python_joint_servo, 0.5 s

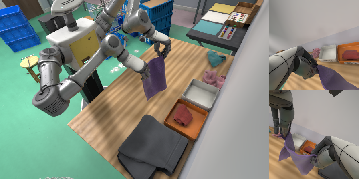R joints 86 50 -60 125 59 -85 98, 616 -15 1075, 10 29 -95, 99 -1 10, 0, tips 18 45 133, 25 59 135, 6 60 135, -11 55 131. L joints 136 49 -116 112 94 -78 117, 640 129 1112, 4 4 -100, -79 -61 -5, 0, tips 18 -47 133, 26 -61 136, 6 -58 134, -11 -54 132. Torso joints 604. Base. Camera 917 -448 1601, -41 47 -78, 80 59 -7
right.servo_j([1.508, 0.876, -1.046, 2.181, 1.029, -1.488, 1.715])
right.gripper.move(0.000)
right.move_thumb(0.018, 0.045, 0.133)
right.move_index(0.025, 0.059, 0.135)
right.move_middle(0.006, 0.060, 0.135)
right.move_ring(-0.011, 0.055, 0.131)
left.servo_j([2.379, 0.861, -2.027, 1.963, 1.634, -1.353, 2.045])
left.gripper.move(0.000)
left.move_thumb(0.018, -0.047, 0.133)
left.move_index(0.026, -0.061, 0.136)
left.move_middle(0.006, -0.058, 0.134)
left.move_ring(-0.011, -0.054, 0.132)
torso.move(0.604)
base.move(0.000, 0.000, 0.000)

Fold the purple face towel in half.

right.servo_j([1.543, 0.891, -1.054, 2.162, 1.069, -1.480, 1.572])
right.move_thumb(0.019, 0.058, 0.128)
right.move_index(0.023, 0.050, 0.132)
right.move_middle(0.006, 0.056, 0.133)
left.servo_j([2.366, 0.988, -2.040, 2.116, 1.423, -1.190, 1.900])
left.move_thumb(0.019, -0.059, 0.128)
left.move_index(0.024, -0.050, 0.132)
left.move_middle(0.006, -0.055, 0.133)
torso.move(0.603)
